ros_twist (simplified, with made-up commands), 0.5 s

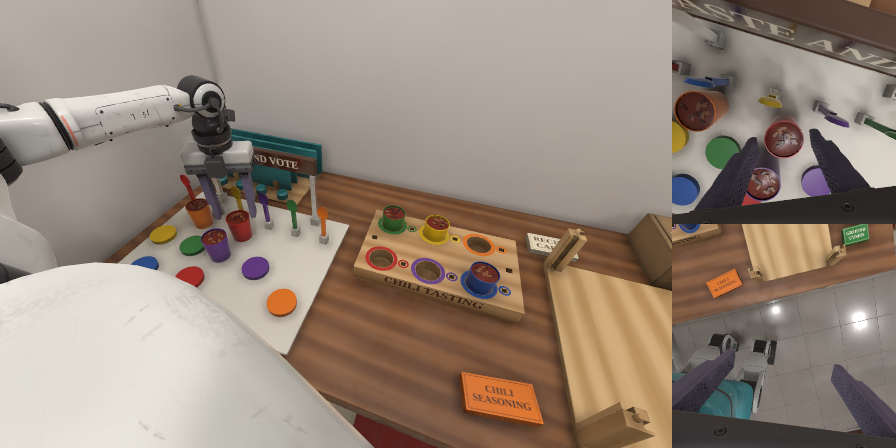R 299 -250 386, 0 0 -100, 0 -100 0, 128. L 357 581 88, 0 0 -100, 73 -68 0, 68. Base. Head 43 42. Camera 131 56 525, 54 50 -67, 68 -74 0

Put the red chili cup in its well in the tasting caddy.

right_twist: {linear: {x: 0.000, y: 0.000, z: 0.000}, angular: {x: 0.00, y: 0.00, z: 0.00}}
right_gripper: {position: 0.128}
left_twist: {linear: {x: -0.001, y: 0.000, z: -0.046}, angular: {x: 0.00, y: 0.00, z: 0.00}}
left_gripper: {position: 0.068}
cmd_vel: {linear: {x: 0.000, y: 0.000}, angular: {z: 0.000}}
head: {pan: 0.00, tilt: 0.00}
